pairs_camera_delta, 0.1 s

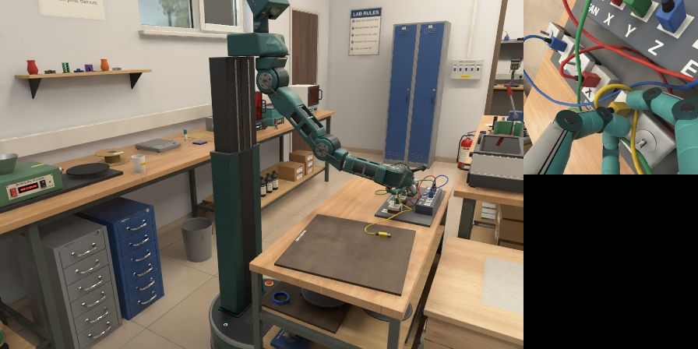R 582 64 1504, 41 50 76, -34 86 -38, 25, tips 0 12 133, 23 14 150, -20 12 149. Base. Camera 593, -2 -95 -30

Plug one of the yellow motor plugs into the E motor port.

position x=+0 y=+1 z=+0 rotation rx=+0.0 ry=-0.1 rz=+0.1 grip=-3 thumb thumb_x=+0 thumb_y=-1 thumb_z=+0 index index_x=-2 index_y=-1 index_z=+2 middle middle_x=+0 middle_y=+0 middle_z=+3 | base forward=+0 left=+0 turn_left=+0.0
